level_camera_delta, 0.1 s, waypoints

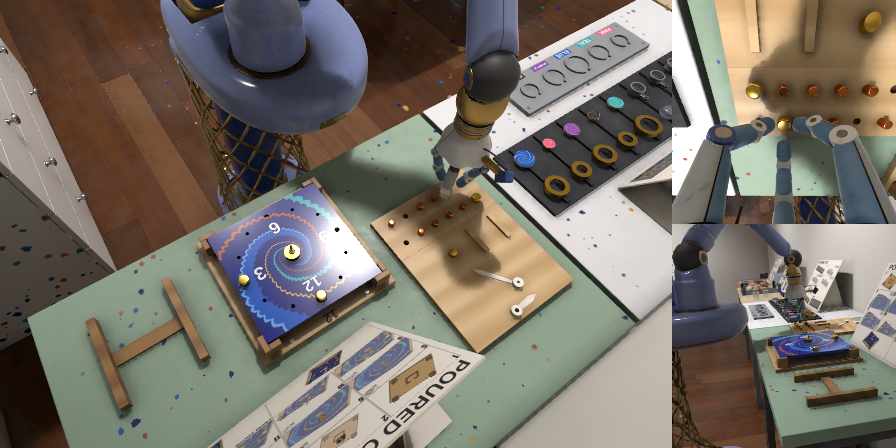R 223 668 483, 1 100 0, -100 1 -7, 25, tips 0 -21 147, 18 10 146, -18 10 147. Base. Camera 715, 1 86 50, 100 -1 0

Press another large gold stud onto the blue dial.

R500512499500497500492t500505500i496498500m505497500 B500501500
